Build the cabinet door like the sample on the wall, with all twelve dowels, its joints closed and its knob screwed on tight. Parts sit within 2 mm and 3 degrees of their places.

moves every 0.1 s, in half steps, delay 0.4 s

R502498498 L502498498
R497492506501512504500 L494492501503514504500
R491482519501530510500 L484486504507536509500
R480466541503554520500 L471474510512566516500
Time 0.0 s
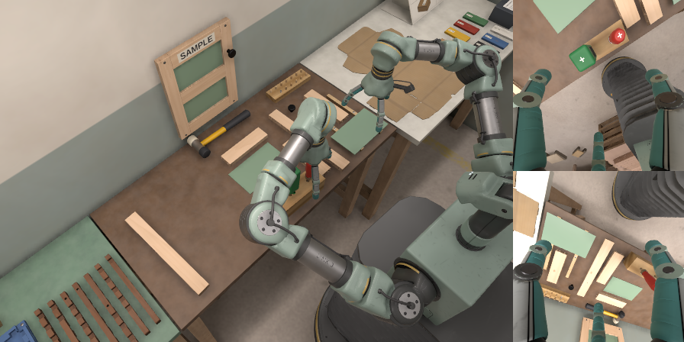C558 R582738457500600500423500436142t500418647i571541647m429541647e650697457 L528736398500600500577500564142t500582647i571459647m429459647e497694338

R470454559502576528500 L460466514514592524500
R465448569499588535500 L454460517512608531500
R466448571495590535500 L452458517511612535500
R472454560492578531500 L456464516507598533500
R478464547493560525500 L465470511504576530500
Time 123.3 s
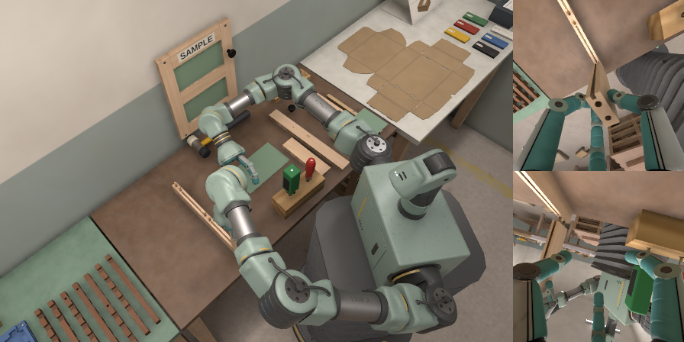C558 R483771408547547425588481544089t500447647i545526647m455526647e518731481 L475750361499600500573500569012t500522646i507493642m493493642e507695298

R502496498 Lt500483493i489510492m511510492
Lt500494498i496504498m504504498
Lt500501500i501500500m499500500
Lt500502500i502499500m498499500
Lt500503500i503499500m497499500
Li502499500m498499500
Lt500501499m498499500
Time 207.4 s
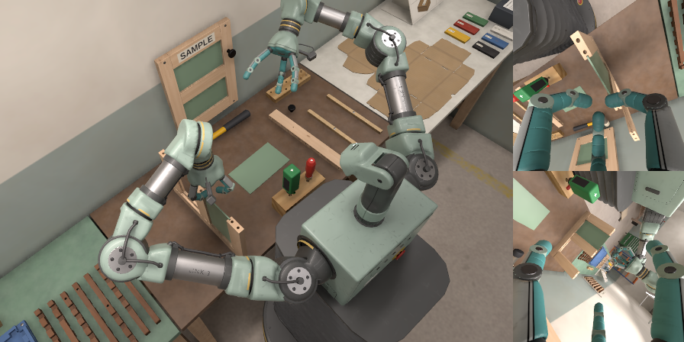C558 R505704454469557424477418448142t500418647i571541646m429541647e585684468 L462724378504600504427506431022t500519633i516491633m483490633e425687319

R502436498e494440499 L502436498e501438504
R502438498e494440501 L502438498e501440504
R502438498e494440501 L502436498e501438504
R504436497e494440501 L502436498e501438504
R504434497e494438499 L502434498e501438504
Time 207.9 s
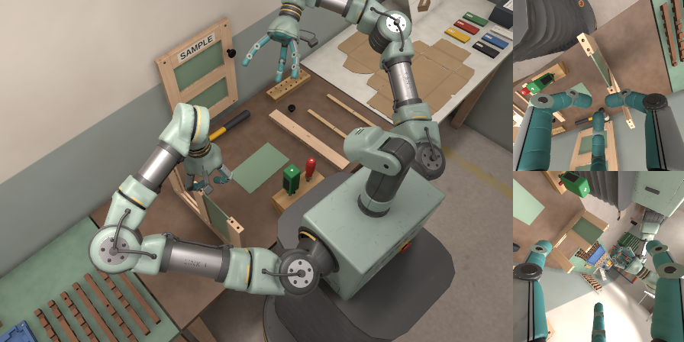C558 R505691454469557424477418448142t500418647i571541646m429541647e585672468 L462711378504600504427506431022t500519633i516491633m483490633e425675319

R504436497e494440499 L504436497e501438504
R502438498e494442499 L504438497e501440504
R501440496e494444501 L504440497e499442504
R501448496e496446503 L502448500e499446504
R501460496e496456503 L502460500e497458505
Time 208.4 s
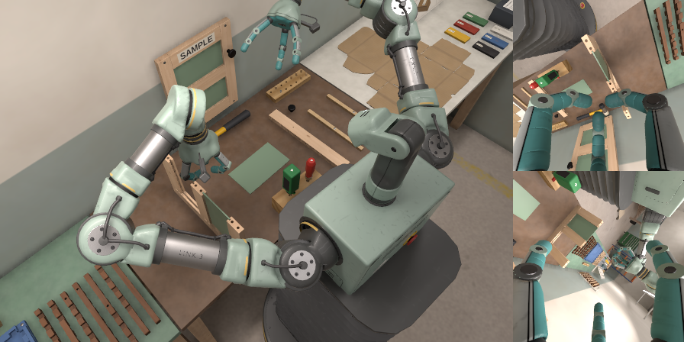C558 R505678454469557424477418448142t500418647i571541646m429541647e585660468 L462698378504600504427506431022t500519633i516491633m483490633e425662319

R504474497e496474503 L502474498
R504486497e494488501 L502486498
hold
hold
hold
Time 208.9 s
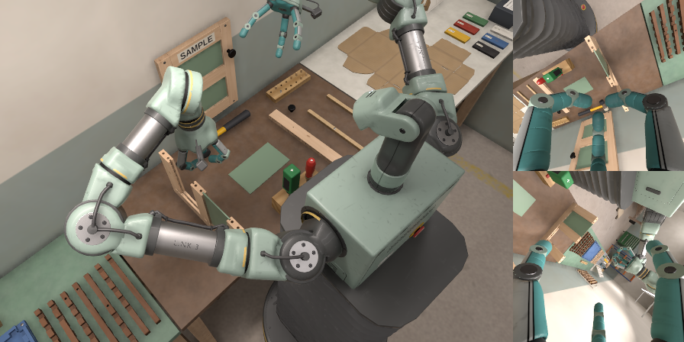C558 R504669454468557424477418448142t500418647i571541646m429541647e586649468 L462689378504600504427506431022t500519633i516491633m483490633e425652319

hold
hold
hold
hold
hold
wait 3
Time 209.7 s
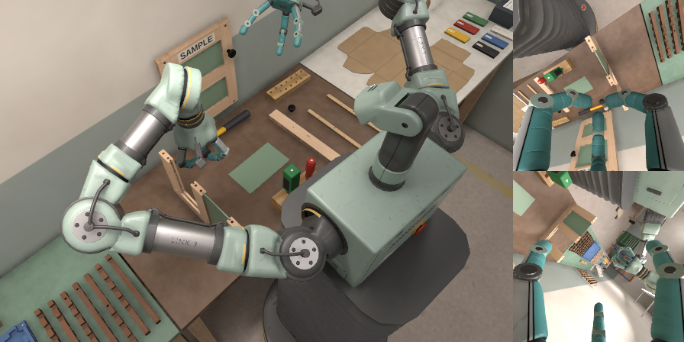C558 R505668454469557424477418448142t500418647i571541646m429541647e586649469 L462688378504600504427506431022t500519633i516491633m483490633e425652319

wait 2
R504526499504502497500t500507500i493496501m506496500 L508520511t500507500i507496500m494497500
R504558501507504495500t500512500i489493501m510494500 L514546528t500514501i514492503m487492503
R507600507513508490500t500511500i489494500 L521582550t500517507i520488513m480489513
R508628511516510486500t500509499i491495499m508495499 L528608567t500526513i523487513m477487513
R508650513520512485500t500506499i491495499m508495499 L531626576t500527511i520489508m480488508
R510660513522512483500t500505500i490494500m509495500 L533634580500500500500t500530506i524486503m476486503
R510664511522512485500t500505500i489494500m510494500 L536636582t500526501i525486501m477487501
R510664511522512483500t500507500i489494500m510494500e501546510 L536638582500500502500t500524500i521488501m476487500
R509664509522514485500t500508500i490494500m510494500 L536638582i515491500m485491500
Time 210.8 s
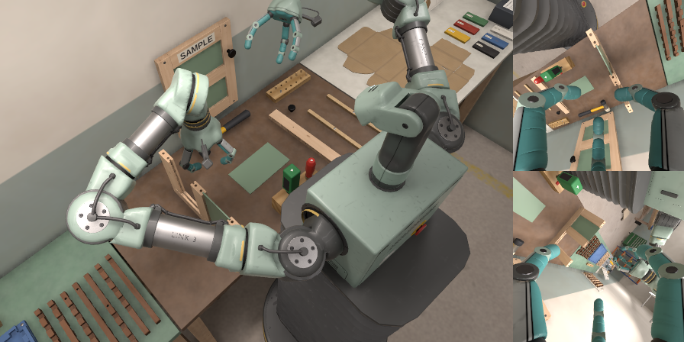C558 R505684456469563429471423444119t500432647i558533647m441534647e589655471 L465701386504600504427506431072t500543643i539477645m461478645e423660330

R509664509524514485500t500508500i490494498m510494500 L536638582
R510664511524514485500t500508500i490494494m510494496 L534638582t500503500i503498500
R508664511524514485500t500508500i490494490m510494492 L534638582500500500500t500502500
R508664511524514485500t500509500i489493488m510494489 L534640582t500501500
R508664511524516486500t500511496i496498494m510494489 L534640582
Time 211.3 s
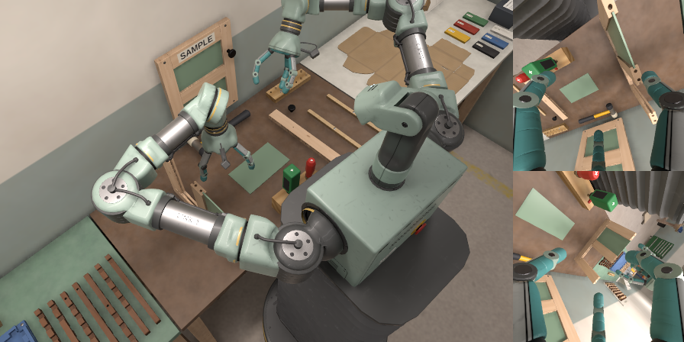C558 R507721459471578444456437436087t500443647i541524646m457525647e591665473 L472731405503600503428504431142t500581647i571459647m429459647e426677348

R507664509524516486500t500512492i496498495m504498494 L533640580
R507664509522516487500t500512489i498499498m504498496 L533638580
R507666509522516487500t500512492m501499499 L533638580
R508664511523516489500t500510498i492495495m509495495 L531636580500500502500
R507656509523514489500t500499500i499499500m501499500e444570488 L529630577
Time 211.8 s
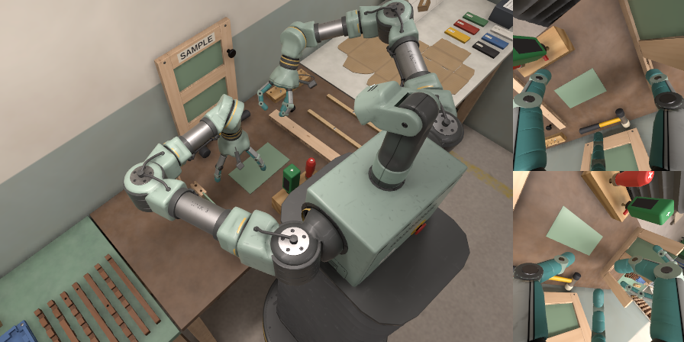C558 R508751462475587458445451432057t500457645i528516634m472516635e588676474 L477757420503600502428504431142t500582647i571459647m429459647e435696363

R507642507523514491500t500499497e445566485 L528618571
R507612505519512491500t500499496i503502502 L522594556
R504582501513508494500t500503498i496498498m504498498 L515566538
R502546500t500507498i489494494m511494494 L509536521
R502522498504502499500t500499500i499500500m500500499
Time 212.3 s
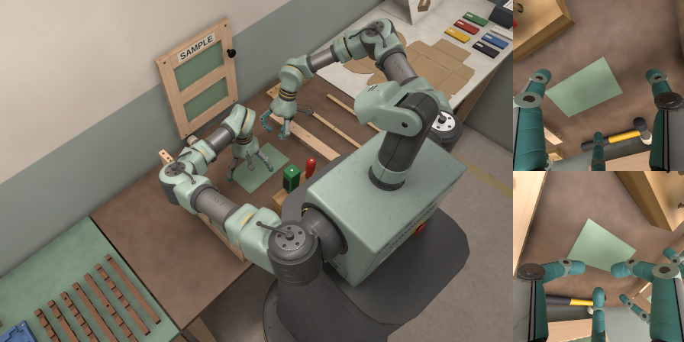C558 R509784465479594474434467432041t500469637i523513631m477513631e579690473 L484784437503600501427503431142t500582647i571459647m429459647e451712376

Rt500499499i505503502m495503502
hold
hold
hold
hold
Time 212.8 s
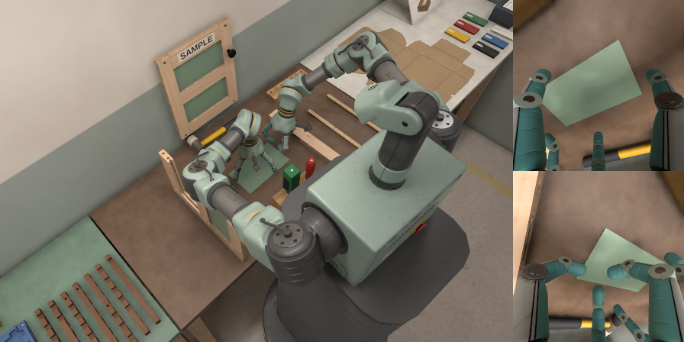C558 R510798467481596481430473433037t500470633i521513631m478512630e575695472 L486795443503600502427503431142t500582647i571459647m429459647e458718379

L499498496
hold
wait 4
R497494496 L499496496
L497496496
R497494494
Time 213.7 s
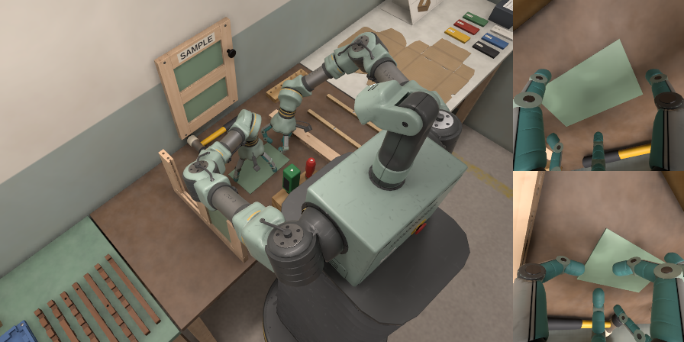C558 R510798467481596482430473433044t500470632i526515632m474515632e575695472 L486796443503600502427503431142t500582647i571459647m429459647e458718379

hold
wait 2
R497516492502500500500 L500516498500498500500
R492534489 L500536500
R490546487 L502548500
R490546489 L500548500
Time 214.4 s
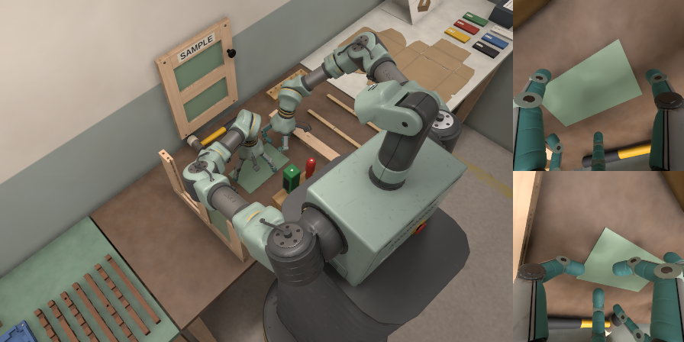C558 R510798466481596482430473433044t500470632i526515632m474515632e575695472 L486795443503600502427503431142t500582647i571459647m429459647e458718379

R493540491 L502542498
R495532493502500500500 L502534498502500500500
R494520489 L501520496
R490508485
R488500484
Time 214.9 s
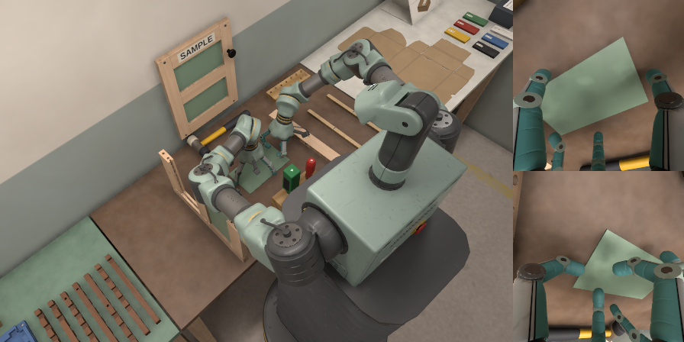C558 R508806465481597482430474433044t500470632i526515632m474515632e572701470 L486804444503600502428503431142t500582647i571459647m429459647e461722379

R486492484
R488480486
R492468489
R495460491t500501500
R497456492 L502498498t500498501
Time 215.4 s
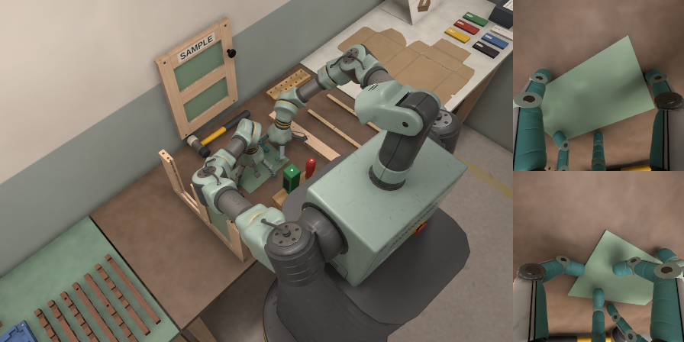C558 R506808463481597483430475433044t500470632i526515632m474515632e569703468 L486806444503600502428504431142t500582647i571459647m429459647e463724379

R497458492t500502500 Lt500497501
R497460494 Li497502500m503502500
R497472494 L502496498499500504500t500493502i494504502m506504502
Rt500503499 L502496500495500507500t500491503i492505503m508505503
L502494500t500490503i493504503
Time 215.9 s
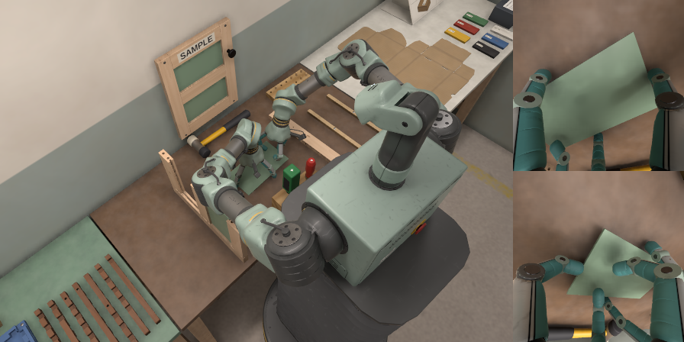C558 R505802462481597483430474433045t500469633i526515632m474515632e569698470 L486807444503600502428503431142t500585646i571459647m429459647e463724379

Li493503502m507503502
Rt500500499 Lt500492502i492504502m508504502
R504496499t500499500 Lt500493502i491504502m509504502
R513498508 L499498496500500500500t500493502i490505503m510505503
R525498521 Lt500492502i489505503m511505503
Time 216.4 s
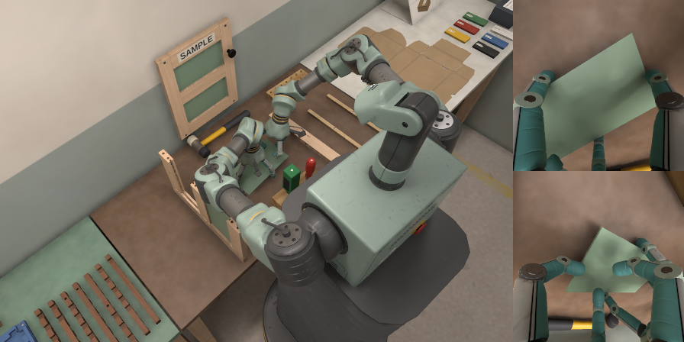C558 R504799462481597483430474433043t500471632i526515632m474515632e570696470 L486806444500600500428500431139t500579647i567462648m433462648e464723381

R537490531 Lt500492502i487506503m513506503
R544476538 Lt500491502i486506503m514506503
R546450542 Lt500491502i485507504m515507504
R544430542500496500500t500505500i497498500m503498500 L499496496t500490502i483507504m516507504
R528426528501478508500i496498500m504498500 L499476496t500490502i482507504m518507504
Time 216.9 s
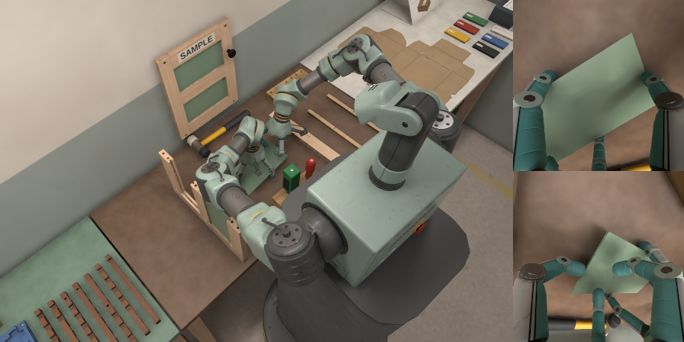C558 R507799465481597483430474433044t500471632i526515632m474515632e573696471 L486806444499600499428498431134t500575648i566464648m434464648e465723382

R508430511504454516500t500505500m504498500 L497450494t500490502i481508504m519508504
R481420491508426525500t500503500i496498500m504498500 L491426493t500492502i480507504m521507504
R461400479511406535500t500503500i496498500m504498500 L485406492502500498500
R447382471514392542500i496498500m504498500 L470390484507500491500
R443372466517384548500t500498500i500499500m501500500 L455374478514500484500
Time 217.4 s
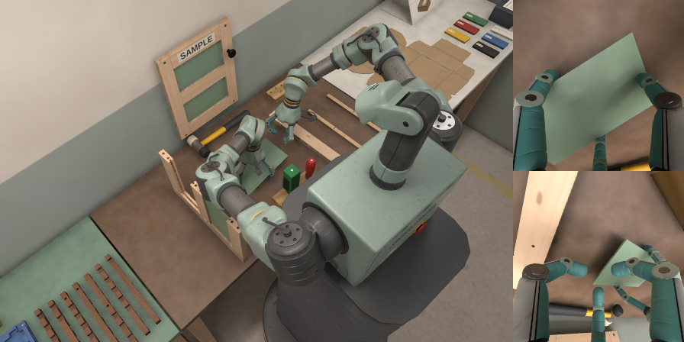C558 R514786472479596481442472424035t500476632i523513632m478513632e583689474 L486802444499600499428499431123t500564651i565469649m435469649e463721382

R440368464522380554500t500501499i497498498m504498498 L442362472517500479500t500499500
R438366462526380557500t500502500i499499500m501499500 L433354469519502479500
R438366462529382561500t500502499i496498498m504497498 L431350467519502479500
R438364464531384562500t500505497i492496496m507495496 L429350468517502479500
R438364464533386564500t500501500i499500500m501499500 L431350469517502479500
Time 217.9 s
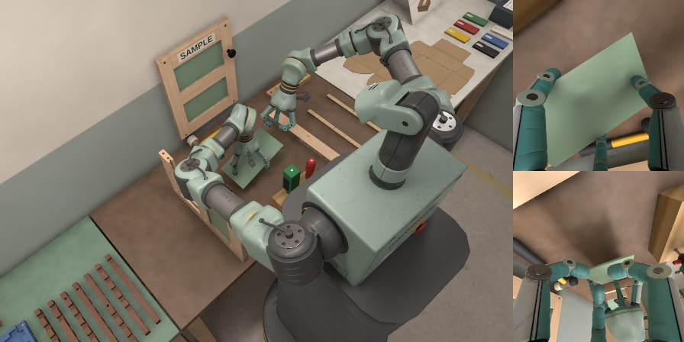C558 R505766467470591472509474404029t500476632i519511632m481511632e586682475 L480783442505600505428507431121t500562651i565470649m435470649e449711375

R438366464538390567500t500500501i502501502m497502502 L431350469517502479500
R438366464540392571500e475474495 L431352469519502479500
R438366464542394573500t500499501e469476494 L431352467520502481500
R438366464545398575500t500499501 L435360469518502481500
R440368464547402576500 L442372472516502484500
